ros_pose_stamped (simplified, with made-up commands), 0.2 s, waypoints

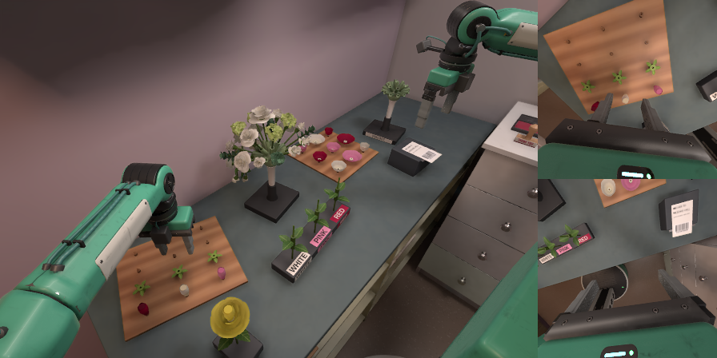R 450 -363 336, 0 0 -100, 0 -100 0, 110. L 627 301 143, 0 -1 -100, -58 -81 1, 52. Base. Camera 177 345 687, 62 -43 -65, -59 -80 -3
right_pose: {position: {x: 0.4497, y: -0.3625, z: 0.3356}, orientation: {x: -1.000, y: 0.000, z: 0.001, w: 0.001}}
right_gripper: {position: 0.1100}
left_pose: {position: {x: 0.6270, y: 0.3014, z: 0.1427}, orientation: {x: 0.952, y: -0.307, z: 0.000, w: 0.003}}
left_gripper: {position: 0.0521}
base: {forward: 0.0000, left: 0.0000, turn_left: 0.000}

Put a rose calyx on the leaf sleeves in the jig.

right_pose: {position: {x: 0.4498, y: -0.3627, z: 0.3356}, orientation: {x: -1.000, y: 0.000, z: 0.001, w: 0.000}}
left_pose: {position: {x: 0.6477, y: 0.3469, z: 0.1210}, orientation: {x: 0.963, y: -0.269, z: 0.001, w: 0.004}}
base: {forward: 0.0001, left: -0.0001, turn_left: 0.000}
